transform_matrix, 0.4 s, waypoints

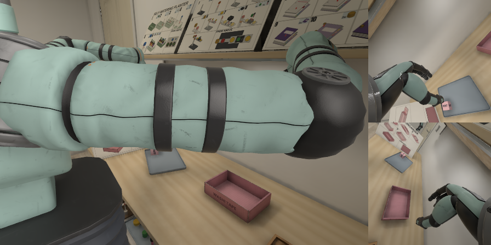R 577 -192 1135, 0 0 -100, 50 87 0, 32, tips 13 9 104, 13 70 105, 5 36 62. L 465 337 1130, -6 -1 -100, -100 -4 6, 53, tips 13 -7 105, 17 -71 106, 3 -74 105. Base. Camera 74 -505 1314, 51 79 -32, 84 -55 -2
right matrix: -0.868 0.497 -0.002 0.577 0.497 0.868 0.000 -0.192 0.002 -0.001 -1.000 1.135; gripper: 0.032; thumb: 0.013 0.009 0.104; index: 0.013 0.070 0.105; middle: 0.005 0.036 0.062
left matrix: 0.044 -0.997 -0.056 0.465 -0.999 -0.044 -0.007 0.337 0.005 0.056 -0.998 1.130; gripper: 0.053; thumb: 0.013 -0.007 0.105; index: 0.017 -0.071 0.106; middle: 0.003 -0.074 0.105
base: 0.000 0.000 0.000

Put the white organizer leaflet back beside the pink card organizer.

right matrix: -0.868 0.497 -0.003 0.578 0.497 0.868 0.000 -0.193 0.003 -0.001 -1.000 1.134; thumb: 0.013 0.008 0.104; index: 0.013 0.071 0.105
left matrix: 0.437 -0.893 -0.104 0.447 -0.900 -0.434 -0.052 0.466 0.001 0.116 -0.993 1.122; gripper: 0.044; thumb: 0.013 -0.012 0.105; index: 0.017 -0.068 0.106; middle: 0.003 -0.070 0.105
